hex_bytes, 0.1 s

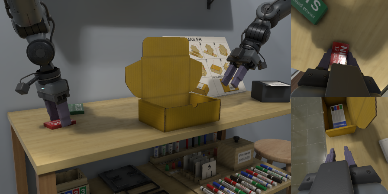R 292 145 939, -52 79 -34, -54 0 84, 31. L -253 237 790, 14 98 15, 73 0 -68, 49. Base. Camera 254, 0 21 98, 100 0 0

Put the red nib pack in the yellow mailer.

800800800800800800AC0839808720800800800804800800800
